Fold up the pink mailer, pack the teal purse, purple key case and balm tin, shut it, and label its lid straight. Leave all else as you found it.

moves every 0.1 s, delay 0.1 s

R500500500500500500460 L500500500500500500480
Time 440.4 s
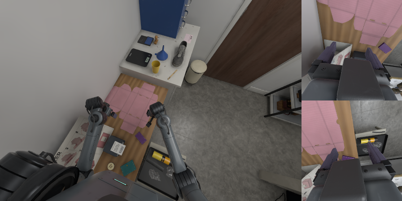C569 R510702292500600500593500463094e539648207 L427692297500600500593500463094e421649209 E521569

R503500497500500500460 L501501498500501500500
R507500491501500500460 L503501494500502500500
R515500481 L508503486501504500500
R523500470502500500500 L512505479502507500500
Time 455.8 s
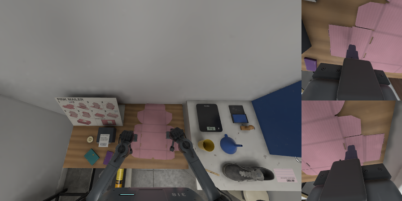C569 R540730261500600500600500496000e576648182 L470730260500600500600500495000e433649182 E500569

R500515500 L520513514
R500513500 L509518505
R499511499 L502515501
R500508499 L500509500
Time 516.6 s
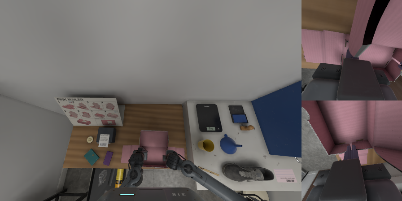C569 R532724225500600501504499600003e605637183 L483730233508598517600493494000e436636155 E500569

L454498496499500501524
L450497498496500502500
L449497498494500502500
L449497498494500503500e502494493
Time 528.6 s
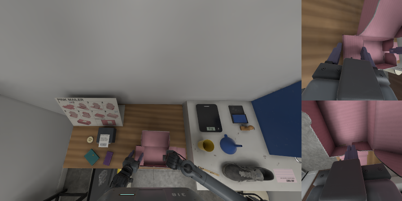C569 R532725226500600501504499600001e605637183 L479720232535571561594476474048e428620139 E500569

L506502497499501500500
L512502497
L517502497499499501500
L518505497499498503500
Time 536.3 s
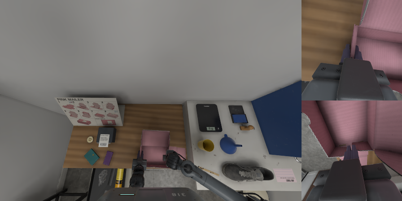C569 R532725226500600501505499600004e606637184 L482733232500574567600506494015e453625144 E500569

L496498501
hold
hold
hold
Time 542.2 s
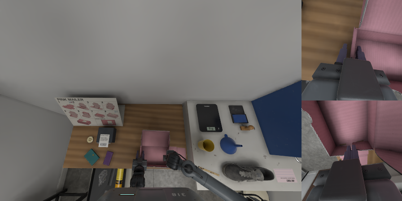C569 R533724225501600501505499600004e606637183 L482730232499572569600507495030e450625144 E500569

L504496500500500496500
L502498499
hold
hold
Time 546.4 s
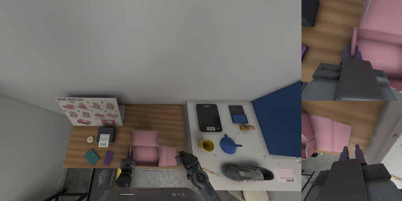C569 R554722225500600501596499527024e584628149 L464731233502572569600503494013e436624142 E500569

R506510500500517500500
R507510500500517500500
R506509499500516500500
R504505499500509500500
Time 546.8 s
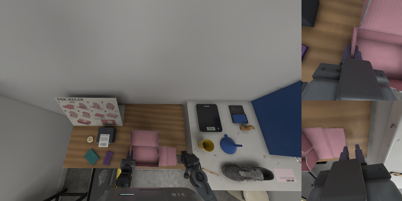C569 R557727225500600501600500501024e575628147 L464731233502572569600503495013e436624142 E500569

hold
R500500500
hold
hold
hold
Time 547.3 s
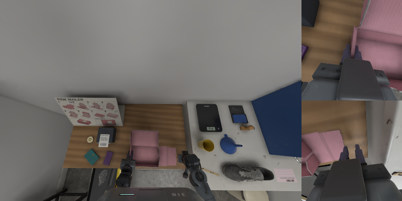C569 R558728225500600501600500496024e574628147 L464731233502572569600503495013e436624142 E500569

R499500500
R498500499
hold
R499499500
hold
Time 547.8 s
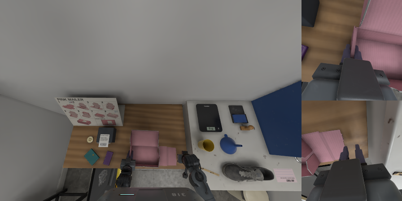C569 R557728225500600501600500496024e575628147 L464731233502572569600503495013e436624142 E500569

hold
R500507500
R500515501
R499522502
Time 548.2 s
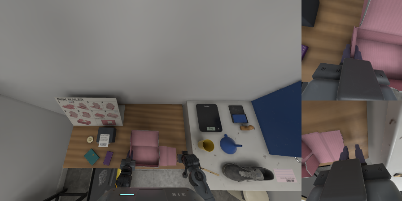C569 R558731225500600501600500496024e574630148 L464731233502572569600503495013e436624142 E500569

R498524501500500499500
R496516500
R495505500
R492501500
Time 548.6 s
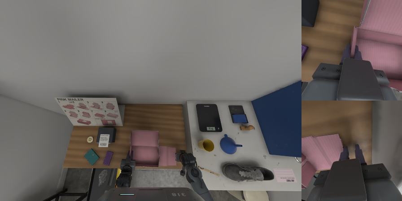C569 R557737225502600501600498496023e574632151 L463731233502572569600503495013e436624142 E500569

R491500500
R492497500
R493493500501500501500
R492489500
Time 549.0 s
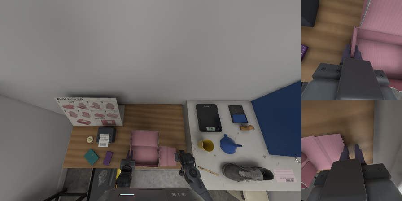C569 R555736225502600501600498495022e575632151 L463731233502572569600503495013e436624142 E500569

R491486500500500502500
R489484500
R487483500
R484484500
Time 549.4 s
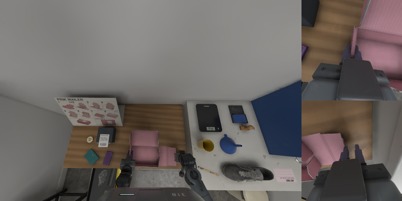C569 R553729225502600501600498495022e577631150 L463731233502572569600503495013e436624142 E500569

R482485501
R480487501
R478490501
R477493501
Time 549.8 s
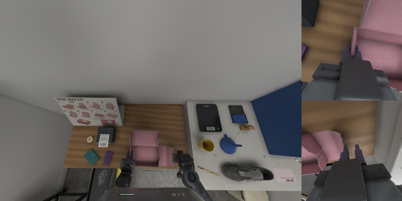C569 R547723226501600501600499495023e583631153 L463731233502572569600503495013e436624142 E500569

R478497501
R480502501500500502500
R482508502500500503500
R487514503500500504500
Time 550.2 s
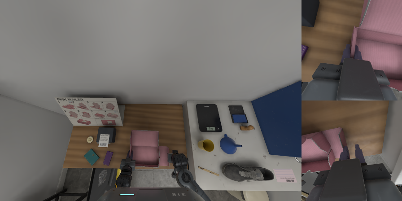C569 R538724226499600502600501495024e582634156 L464731233502572569600503495013e436624142 E500569

R495518503501499504500
R500520502501499504500
R504521501500500505500
R504519501500501504500
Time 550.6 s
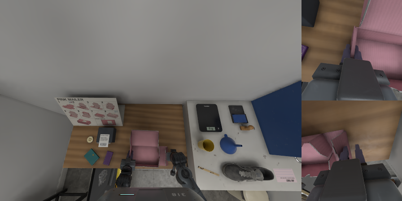C569 R538732228492600502600508496024e570634152 L463731233502572569600503495013e436624142 E500569

R503515500500500503500
R501508500501500502500
R499501499503500502500
R498496500504500502500
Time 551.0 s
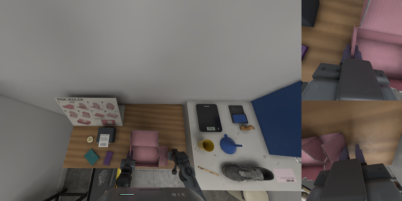C569 R539735228488599504599512496023e565633151 L463731233502572569600503495013e436624142 E500569

R496491500504500502500e498493491
R493486500505499502500e500491489
R491484500507499502500e503489488
R489484500508499503500
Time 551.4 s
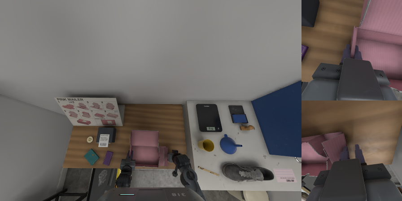C569 R538730228486598512599515497023e565629146 L463731233502572569600503494013e436624142 E500569

R487485501509499504500
R485485501510499505500
R483486501510499505500
R482488501510499505500
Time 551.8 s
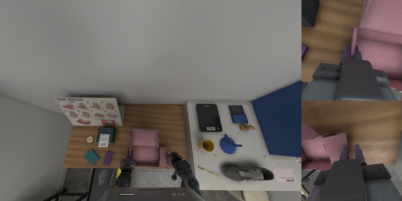C569 R533724228480595526598520501023e566624141 L463731233502572569600503494013e436624142 E500569

R482490501511498504500
R481491501511498504500
R479493501511498504500
R479497501512498503500
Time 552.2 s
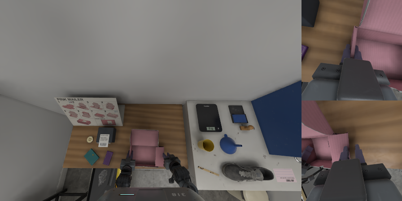C569 R526720229474588541597525507023e567619137 L463731233502572569600503495013e436624142 E500569

R481499500511498502500
R487502500506499501500
hold
hold
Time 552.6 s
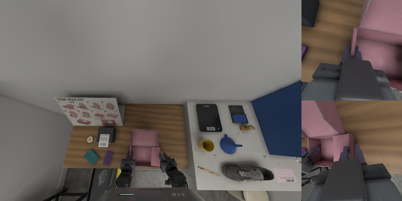C569 R521718229471582550596527511024e566618136 L463731233502572569600503495013e436624142 E500569

hold
hold
hold
hold
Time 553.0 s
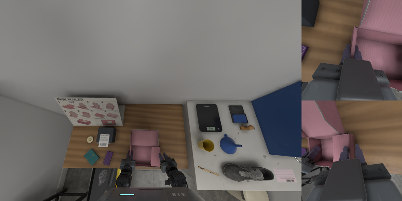C569 R521718229471582549596527511024e566618136 L463731233502572569600503495013e436624142 E500569

Re518508508
R500505500e533512513
R501505500e535512516
Re533512518
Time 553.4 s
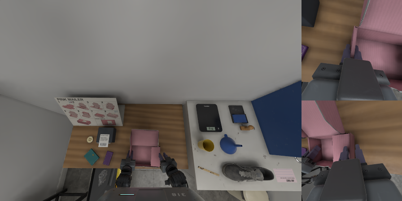C569 R521718229471582549596527511024e577621140 L463731233502572569600503495013e436624142 E500569

Re531512520
Re529512522
Re528511524
R498504499502500498500e517509518
